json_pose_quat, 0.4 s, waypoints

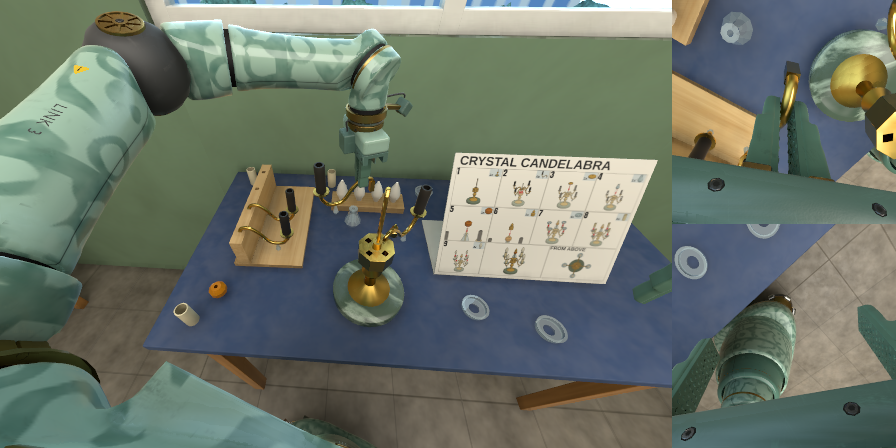R 409 -341 279, 0 0 -100, -20 -98 0, 110. L 567 127 236, 1 -2 -100, -79 -61 0, 8. Base. Head 21 48. Camera 151 28 564, 63 24 -74, 36 -93 0
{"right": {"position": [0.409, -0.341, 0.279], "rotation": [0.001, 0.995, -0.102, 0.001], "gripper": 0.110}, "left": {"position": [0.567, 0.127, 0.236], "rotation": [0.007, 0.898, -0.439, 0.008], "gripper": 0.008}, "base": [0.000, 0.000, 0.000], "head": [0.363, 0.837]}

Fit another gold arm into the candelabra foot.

{"right": {"position": [0.408, -0.341, 0.280], "rotation": [0.001, 0.995, -0.102, 0.002]}, "left": {"position": [0.503, 0.102, 0.250], "rotation": [0.003, 0.706, -0.708, 0.004], "gripper": 0.000}}
